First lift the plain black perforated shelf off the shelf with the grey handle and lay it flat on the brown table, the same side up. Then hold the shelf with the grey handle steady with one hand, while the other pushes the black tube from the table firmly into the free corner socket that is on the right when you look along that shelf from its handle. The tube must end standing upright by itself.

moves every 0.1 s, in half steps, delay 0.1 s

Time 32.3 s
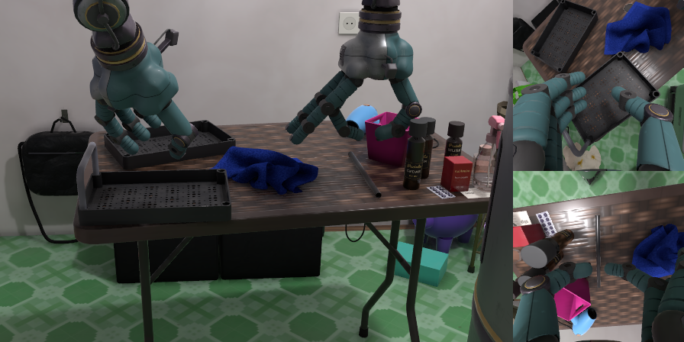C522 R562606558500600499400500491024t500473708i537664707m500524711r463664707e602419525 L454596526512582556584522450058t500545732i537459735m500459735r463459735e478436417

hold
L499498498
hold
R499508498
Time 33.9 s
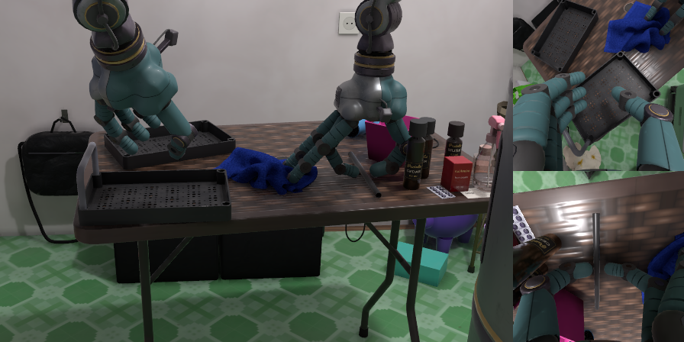C522 R561628559500600500401500490024t500473708i537664707m500524711r463664707e595437530 L454597525512582556584522450058t500545732i537459735m500459735r463459735e478436417

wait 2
Rr500500499
R501498497
Rr500502497
R501500497r500504495
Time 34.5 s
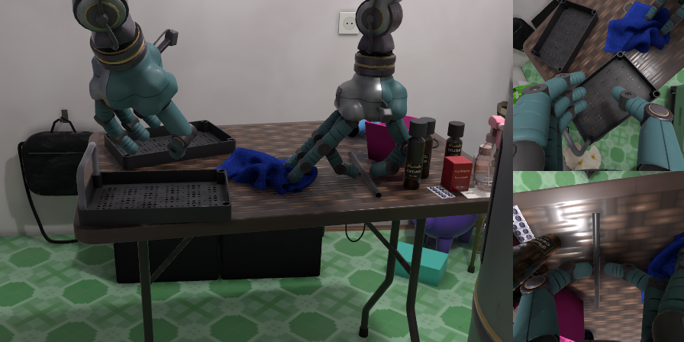C522 R561628559500600500401500490024t500473708i537664707m500524711r463661710e595437530 L454597525512582556584522450058t500545732i537459735m500459735r463459735e478436417

Rr500504494
Rr500505493
Rt500503500m500497500r500505494
Rt500505500m500495500r500504496
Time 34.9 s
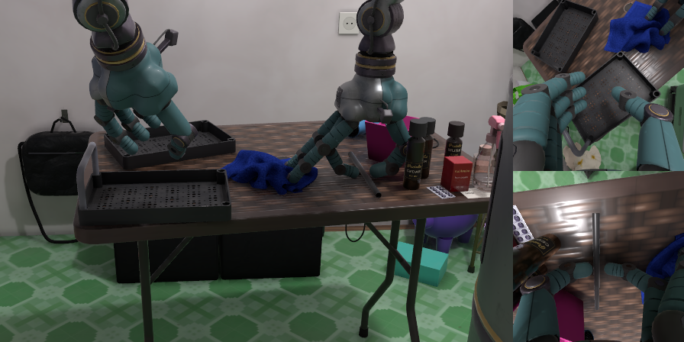C522 R561628559499600500401499490024t500473708i537664707m500524711r463660710e595437530 L454597525512582556584522450058t500545732i537459735m500459735r463459735e478436417

Rt500505500m500495500
Rt500504500m500495500
Rt500504500m500495500
Rm500495500
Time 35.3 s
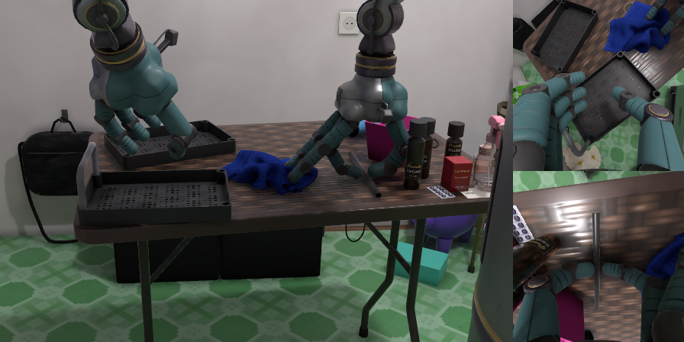C522 R561628559499600500401499490013t500478708i537664707m500519711r463660710e595437530 L454597525512582556584522450058t500545732i537459735m500459735r463459735e478436417

Rt500504500m500495500
Rt500504500m500495500
Rt500504500m500495500
Rt500501498m500497498r500503497
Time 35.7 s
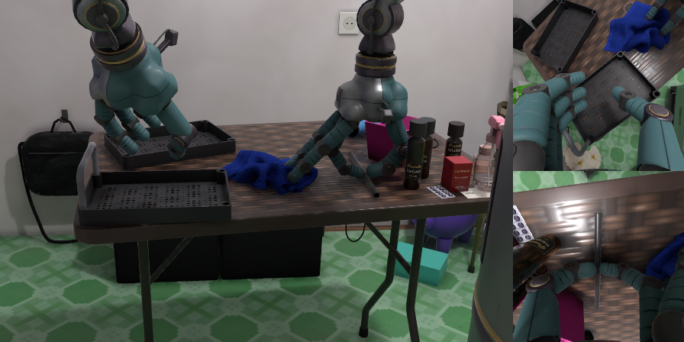C522 R561628559499600500401499490004t500481709i537664707m500514711r463660710e595437530 L454597525512582556584522450058t500545732i537459735m500459735r463459735e478436417

Rt500504497i500493506m500493496r500500499
Rt500505497i500490508m500492496r500496503
Ri500490508m500491496r500494505
R504500498t500506497i500490508m500491495r500493505
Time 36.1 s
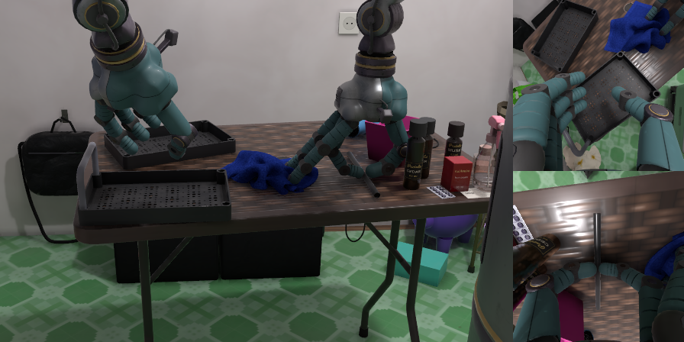C522 R561628559499600501401499490004t500481709i537660710m500513711r463658712e596437530 L454597525512582556584522450058t500545732i537459735m500459735r463459735e478436417

Ri500490508m500490494r500494505
Rt500507496i500490507r500494505
Ri500490507m500489494r500494504
Rt500508495i500489507m500488493r500493505
